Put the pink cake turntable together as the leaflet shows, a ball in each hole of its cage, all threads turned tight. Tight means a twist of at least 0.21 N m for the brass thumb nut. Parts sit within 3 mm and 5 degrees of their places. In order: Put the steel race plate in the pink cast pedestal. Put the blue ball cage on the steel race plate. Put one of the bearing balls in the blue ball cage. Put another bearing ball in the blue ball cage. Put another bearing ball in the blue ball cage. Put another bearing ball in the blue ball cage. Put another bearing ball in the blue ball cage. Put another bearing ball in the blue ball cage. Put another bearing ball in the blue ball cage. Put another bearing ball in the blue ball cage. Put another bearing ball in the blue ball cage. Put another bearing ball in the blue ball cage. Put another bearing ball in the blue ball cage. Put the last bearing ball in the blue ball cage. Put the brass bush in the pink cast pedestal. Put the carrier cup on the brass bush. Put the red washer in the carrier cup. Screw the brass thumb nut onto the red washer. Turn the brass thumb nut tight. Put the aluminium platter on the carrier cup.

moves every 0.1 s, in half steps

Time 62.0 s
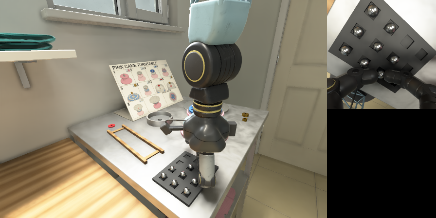C521 R523577328501600505511495599008t500482658i530624657m500514661r470624657e537394305

R500500500i500495504r500495504
Ri500494505r500494505
R500498500t500502499i500493506m500497499r500493506
R500482500i500494505r500494505
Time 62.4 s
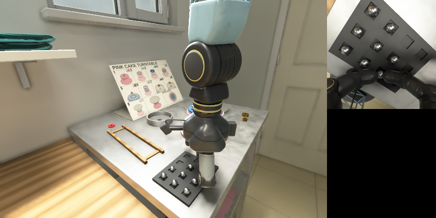C521 R523576328501600505511495599008t500481658i530618663m500513660r470618663e537394305

R499462502i500493505r500493505
R496436509500496500500
R490420520500492500500i500496503r500496503
R477416538498486499500
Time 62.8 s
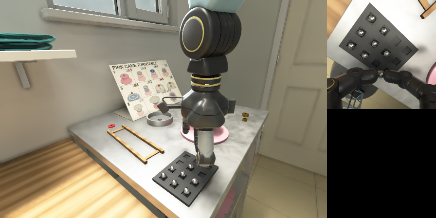C521 R521561331500600505507495600008t500481658i530612667m500513660r470612667e544384298

R468424556498480499500
R469438574498472499500e524480505
R477452588498468499500e520490530
R493468592498466499500
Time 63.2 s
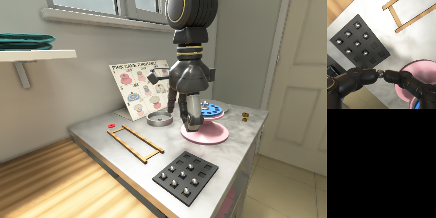C521 R515549348500600503485497599008t500482658i530611668m500513660r470611668e550379299

R509480594498464499500
R521488593498464499500
R526494592497466500500
R529498589497468500500
